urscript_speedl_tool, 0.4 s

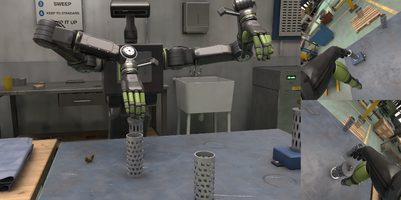R -48 231 1045, 1 100 -1, 24 -1 -97, 83, tips 15 -2 125, 21 96 126, 4 96 126, -13 96 122, -28 96 106. L 376 43 1131, 0 100 1, -24 -1 97, 96, tips 15 12 123, 21 -106 124, 4 -106 125, -13 -107 122, -28 -104 102. Base. Camera 394, 0 18 98, 100 1 0

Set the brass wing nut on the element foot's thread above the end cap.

speedl(in_tool([-0.001, -0.001, -0.061, 0.00, 0.00, 0.00]), a=5) # right
rq_move(36) # right
set_thumb([0.000, 0.000, 0.000]) # right
set_index([0.000, 0.000, 0.000]) # right
set_middle([0.000, 0.000, 0.000]) # right
set_ring([0.000, 0.000, 0.000]) # right
set_little([0.000, 0.000, 0.000]) # right
speedl(in_tool([0.000, 0.001, 0.000, 0.00, 0.00, 0.00]), a=5) # left
rq_move(0) # left
set_thumb([0.000, 0.000, 0.000]) # left
set_index([0.000, 0.000, 0.000]) # left
set_middle([0.000, 0.000, 0.000]) # left
set_ring([0.000, 0.000, 0.000]) # left
set_little([0.000, 0.000, 0.000]) # left
set_base([0.000, 0.000, 0.000])
